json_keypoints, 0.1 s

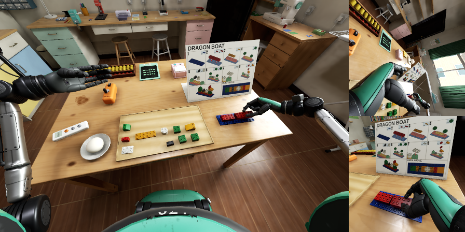R 508 -390 47, -7 65 -75, 99 12 2, 6, tips 15 33 124, 16 63 125, 7 44 66, -10 42 59, -21 41 53. L 497 239 299, 0 -99 13, -93 5 37, 96, tips 15 12 123, 21 -106 124, 4 -106 125, -13 -107 122, -28 -104 102. Base. Head -2 44. Camera 142 -3 512, 61 -2 -79, -3 -100 0
{"right": {"points": [516.4, -468.7, 137.8, 495.6, -391.8, 47.2, 521.2, -388.7, 47.6], "thumb": [15.3, 32.7, 123.6], "index": [15.9, 63.0, 124.7], "middle": [6.8, 44.0, 66.3], "ring": [-9.8, 41.9, 58.9], "little": [-21.3, 40.6, 53.3]}, "left": {"points": [497.9, 358.4, 284.1, 443.7, 242.4, 320.9, 551.3, 236.5, 278.0], "thumb": [15.0, 12.0, 123.1], "index": [21.1, -105.6, 124.2], "middle": [4.0, -106.2, 125.3], "ring": [-12.6, -106.9, 121.5], "little": [-28.1, -104.4, 102.2]}, "base": [0.0, 0.0, 0.000], "head": [-0.033, 0.774]}

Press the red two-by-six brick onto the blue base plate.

{"right": {"points": [518.5, -466.7, 135.6, 499.6, -388.2, 46.2, 519.5, -386.2, 46.1], "thumb": [16.0, 35.7, 122.8], "index": [16.3, 59.8, 123.9], "middle": [6.8, 44.0, 66.5], "ring": [-10.0, 42.6, 58.3], "little": [-21.3, 41.0, 53.1]}, "left": {"points": [497.9, 358.5, 284.0, 443.7, 242.5, 320.9, 551.3, 236.5, 278.0]}}
